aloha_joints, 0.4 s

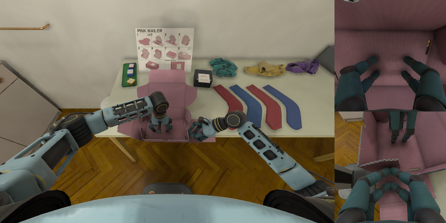R joints 3 44 -23 113 74 -69 34, 391 -130 820, 8 65 -76, 99 -12 0, 0, tips 18 -6 130, 19 6 131, -19 8 130, -19 -5 130. L joints 55 20 -78 89 57 -88 -25, 437 33 797, 0 0 -100, 3 100 0, 53, tips 18 35 131, 19 -34 130, -19 -32 130, -19 34 131. Torso joints 700. Base. Head 0 54. Camera 123 -2 1390, 58 0 -81, 0 -100 0
[0.965, 0.342, -1.365, 1.552, 1.001, -1.543, -0.439, 0.47, 0.018, 0.035, 0.131, 0.019, -0.034, 0.130, -0.019, -0.032, 0.130, -0.019, 0.034, 0.131, 0.051, 0.776, -0.406, 1.979, 1.297, -1.204, 0.597, 0.00, 0.018, -0.006, 0.130, 0.019, 0.006, 0.131, -0.019, 0.008, 0.130, -0.019, -0.005, 0.130, 0.700, 0.000, 0.000, 0.000, -0.002, 0.950]

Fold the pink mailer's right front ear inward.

[0.955, 0.341, -1.372, 1.538, 0.992, -1.524, -0.444, 0.51, 0.018, 0.036, 0.131, 0.019, -0.036, 0.131, -0.019, -0.036, 0.131, -0.019, 0.036, 0.131, 0.176, 0.692, -0.520, 1.908, 1.302, -1.298, 0.497, 0.00, 0.019, -0.004, 0.130, 0.019, 0.003, 0.129, -0.019, 0.004, 0.129, -0.019, -0.002, 0.129, 0.699, 0.000, 0.000, 0.000, -0.002, 0.950]
